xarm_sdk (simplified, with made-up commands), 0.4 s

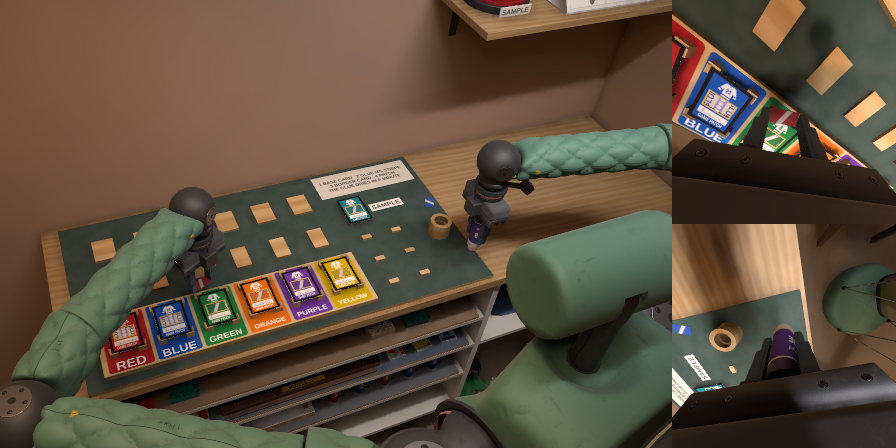R 508 -342 122, 0 0 -100, -98 22 0, 29. L 755 224 67, 1 -1 -100, 25 -97 1, 38. Base. Camera -132 600 1163, 55 -46 -69, -58 -81 7
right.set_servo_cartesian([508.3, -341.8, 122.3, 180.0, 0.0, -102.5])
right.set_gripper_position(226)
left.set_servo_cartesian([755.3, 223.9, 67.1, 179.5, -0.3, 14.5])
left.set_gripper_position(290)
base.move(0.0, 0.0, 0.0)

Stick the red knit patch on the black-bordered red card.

right.set_servo_cartesian([508.5, -342.1, 122.3, 180.0, -0.1, -102.5])
right.set_gripper_position(163)
left.set_servo_cartesian([745.9, 325.0, 66.8, 179.9, -0.1, 0.2])
left.set_gripper_position(277)
